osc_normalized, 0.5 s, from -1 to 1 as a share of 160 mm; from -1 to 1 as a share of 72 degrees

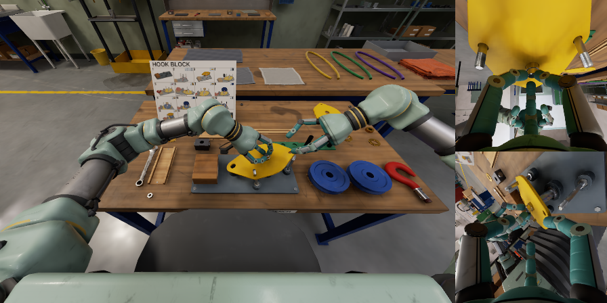R 437 -221 997, 0 76 -66, -87 -32 -37, 56, tips 0 -38 147, 28 15 145, -33 19 146. L 441 -130 949, 3 -72 -70, 88 35 -32, 13, tips 0 14 147, 12 -7 147, -12 -7 146. Base. Head 0 50. Camera 103 0 1366, 64 0 -77, 0 -100 0

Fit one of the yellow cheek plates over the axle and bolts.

[0.081, -0.044, -0.051, -0.051, 0.018, -0.014, 0.40, 0.000, 0.041, 0.000, 0.004, 0.010, 0.017, 0.032, -0.015, 0.000, -0.001, -0.002, -0.003, 0.000, 0.000, 0.000, 0.79, 0.000, 0.006, 0.000, 0.000, 0.000, 0.000, 0.000, 0.000, 0.000, 0.000, 0.000, 0.000, 0.000, 0.000]
